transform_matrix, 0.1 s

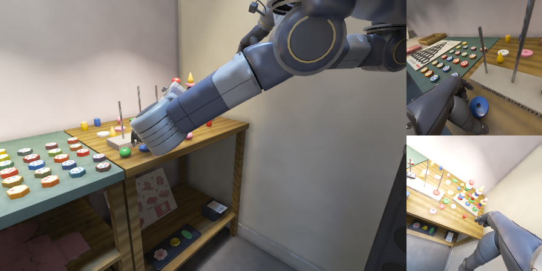R 485 -91 1173, 0 0 -100, 100 0 0, 96, tips 15 -12 123, 21 106 124, 4 106 125, -13 107 122, -28 104 102. L 627 298 885, 35 -14 -93, -38 -92 0, 59, tips 15 4 125, 14 -97 126, 6 -44 74, -10 -40 66, -21 -39 59. Base. Camera -136 574 1172, 77 -56 -32, -58 -81 1
right matrix: 0.000 1.000 -0.002 0.485 1.000 0.000 -0.002 -0.091 -0.002 -0.002 -1.000 1.173; gripper: 0.096; thumb: 0.015 -0.012 0.123; index: 0.021 0.106 0.124; middle: 0.004 0.106 0.125; ring: -0.013 0.107 0.122; little: -0.028 0.104 0.102
left matrix: 0.855 -0.382 0.349 0.627 -0.356 -0.924 -0.141 0.298 0.376 -0.004 -0.926 0.885; gripper: 0.059; thumb: 0.015 0.004 0.125; index: 0.014 -0.097 0.126; middle: 0.006 -0.044 0.074; ring: -0.010 -0.040 0.066; little: -0.021 -0.039 0.059
base: 0.000 0.000 0.000

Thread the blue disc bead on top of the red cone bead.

right matrix: 0.001 1.000 -0.001 0.485 1.000 -0.001 -0.002 -0.091 -0.002 -0.001 -1.000 1.173
left matrix: 0.856 -0.382 0.349 0.627 -0.355 -0.924 -0.140 0.299 0.376 -0.004 -0.927 0.884; thumb: 0.015 0.004 0.124; index: 0.015 -0.097 0.126
